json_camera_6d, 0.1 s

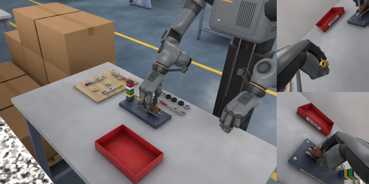R 53 52 953, -1 84 55, -70 38 -60, 18, tips 17 30 123, 25 65 125, 6 65 124, -13 40 64. L 322 119 826, -3 84 54, 82 -29 49, 21, tips 17 -27 123, 25 -65 125, 6 -64 125, -14 -42 56. Base. Camera 619, 2 -84 -55
{"right": {"position": [0.053, 0.052, 0.953], "rotation": [0.710, 0.392, -0.585, -0.704, 0.380, -0.600], "gripper": 0.018, "thumb": [0.017, 0.030, 0.123], "index": [0.025, 0.065, 0.125], "middle": [0.006, 0.065, 0.124], "ring": [-0.013, 0.040, 0.064]}, "left": {"position": [0.322, 0.119, 0.826], "rotation": [-0.574, -0.459, 0.678, 0.818, -0.294, 0.494], "gripper": 0.021, "thumb": [0.017, -0.027, 0.123], "index": [0.025, -0.065, 0.125], "middle": [0.006, -0.064, 0.125], "ring": [-0.014, -0.042, 0.056]}, "base": [0.000, 0.000, 0.000]}

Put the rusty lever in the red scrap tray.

{"right": {"position": [0.053, 0.031, 0.941], "rotation": [0.711, 0.391, -0.584, -0.703, 0.380, -0.602], "gripper": 0.003, "thumb": [0.018, 0.045, 0.118], "index": [0.024, 0.054, 0.122], "middle": [0.006, 0.057, 0.121], "ring": [-0.013, 0.040, 0.061]}, "left": {"position": [0.323, 0.118, 0.826], "rotation": [-0.574, -0.459, 0.678, 0.818, -0.294, 0.494], "gripper": 0.006, "thumb": [0.019, -0.043, 0.119], "index": [0.025, -0.057, 0.123], "middle": [0.005, -0.057, 0.122], "ring": [-0.013, -0.042, 0.056]}, "base": [0.000, 0.000, 0.000]}
